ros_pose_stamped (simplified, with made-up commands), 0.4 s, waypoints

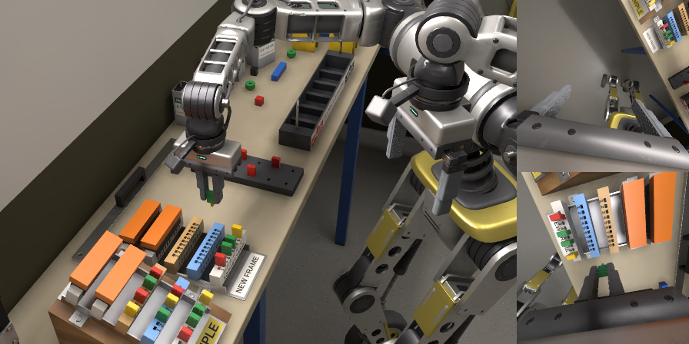R 503 -49 976, -1 0 -100, 77 -64 -1, 17. L 298 272 1221, 0 0 -100, 0 -100 0, 110. Base. Camera 688 782 1735, -24 -73 -64, -95 32 0
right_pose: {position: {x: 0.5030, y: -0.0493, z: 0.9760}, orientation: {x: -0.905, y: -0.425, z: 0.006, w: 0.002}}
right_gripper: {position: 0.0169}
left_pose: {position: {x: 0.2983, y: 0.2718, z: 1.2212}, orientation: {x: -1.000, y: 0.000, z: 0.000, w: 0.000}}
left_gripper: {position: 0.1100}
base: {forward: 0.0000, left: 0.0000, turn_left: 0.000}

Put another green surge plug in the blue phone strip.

right_pose: {position: {x: 0.5463, y: 0.0271, z: 0.9645}, orientation: {x: -0.905, y: -0.425, z: 0.001, w: 0.002}}
right_gripper: {position: 0.0000}
left_pose: {position: {x: 0.2982, y: 0.2718, z: 1.2214}, orientation: {x: -1.000, y: 0.000, z: 0.000, w: 0.000}}
